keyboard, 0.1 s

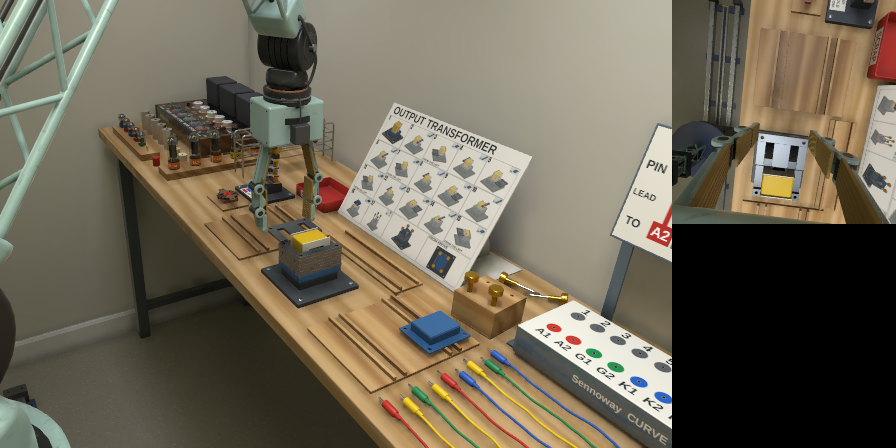R -78 532 1098, 0 100 0, 83 0 55, 95. Camera 639, 2 45 89, 100 -5 0

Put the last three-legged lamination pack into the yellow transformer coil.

> d1 f1 s2 x6
